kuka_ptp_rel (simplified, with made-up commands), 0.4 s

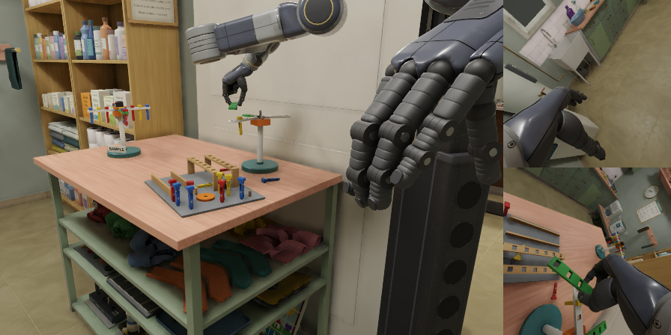R joints 36 77 89 101 -38 -97 -117, 193 -635 1070, -9 -25 -96, 94 -34 0, 8, tips 16 30 124, 16 61 125, 7 45 63, -10 43 56, -22 42 51. L joints -59 -55 116 128 77 -93 -6, 284 405 1130, 0 0 -100, -100 0 0, 96, tips 15 12 123, 21 -106 124, 4 -106 125, -13 -107 122, -28 -104 102. Torso joints 700. Base. Camera 486 626 1215, -26 -92 -28, -96 27 0

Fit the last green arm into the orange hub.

R: PTP_REL {A1 17.57, A2 3.87, A3 -0.56, A4 -11.48, A5 -7.43, A6 -12.69, A7 -19.51}
R: GRIP(0.0)
L: PTP_REL {A1 -0.19, A2 -0.15, A3 0.16, A4 -0.06, A5 0.09, A6 -0.05, A7 0.15}
